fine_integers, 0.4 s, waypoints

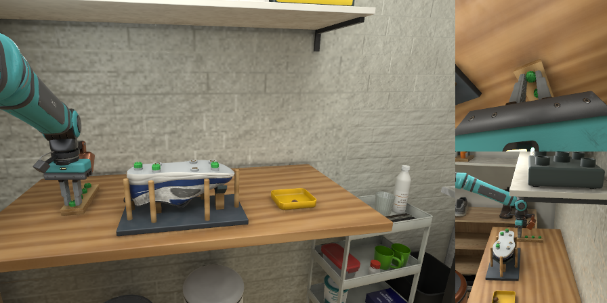R 630 242 36, 0 0 -100, -12 99 0, 20. Camera -71 -269 398, 96 8 -27, 9 -100 1
62991,24175,3605,1857,-31320,7,1998

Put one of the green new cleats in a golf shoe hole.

63654,19540,10347,8232,-30278,39,42
